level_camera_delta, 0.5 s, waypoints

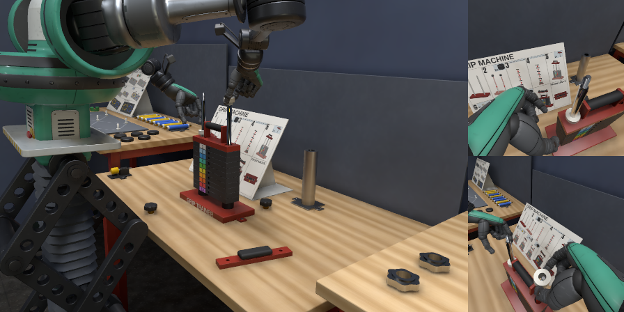R -7 133 1146, -44 88 19, 41 0 91, 14, tips 16 26 124, 16 67 125, 6 45 65, -10 41 58, -22 42 53. L -135 222 1304, 24 85 -47, -80 -10 -58, 29, tips 15 -16 124, 15 -78 126, 6 -44 74, -10 -40 66, -21 -39 60. Base. Camera 483, 0 25 97, 100 -2 0

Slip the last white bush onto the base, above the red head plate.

R500506500500500500486t500508498i500494499m500500500r499501499l500500500 L500500500500500500499t500499500i500500500m500500500r500500499l500500500 B500500500
